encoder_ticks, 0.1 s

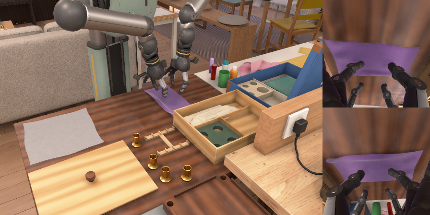R joints 101 43 -114 131 -58 -6 10, 400 -110 864, 6 24 -97, -97 26 1, 50, tips 0 -35 145, 23 103 129, 0 33 147, -23 102 129. L joints 110 9 -121 111 -48 10 -5, 427 -28 865, -4 -15 -99, 97 -26 0, 51, tips 0 35 145, 23 -103 129, 0 -34 146, -23 -103 129. Torso joints 697. Base. Camera 1177 -901 1505, -58 60 -55, 72 70 0
3201,2533,755,3537,1386,1976,2157,50,0,-35,145,23,103,129,0,33,147,-23,102,129,3301,2155,670,3307,1498,2163,1990,51,0,35,145,23,-103,129,0,-34,146,-23,-103,129,697,0,0,2048

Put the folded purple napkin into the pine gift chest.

3200,2533,754,3537,1386,1975,2156,50,0,-35,145,23,102,129,0,33,147,-23,103,129,3299,2156,668,3308,1499,2159,1990,51,0,35,145,23,-102,129,0,-33,146,-23,-103,129,697,0,0,2048
